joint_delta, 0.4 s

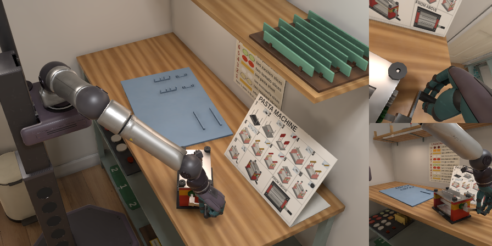R joints 82 73 37 62 -37 35 -13, 381 -554 79, -20 14 -97, 81 -54 -24, 12, tips 14 30 124, 24 57 124, 5 58 125, -10 43 56, -22 41 51. Torso joints 842. Base. Camera -104 -1370 1290, 33 68 -65, 89 -45 -1

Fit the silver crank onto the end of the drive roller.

R499501504499500504492489t507526490i497489496m500489495r500499500l500500500
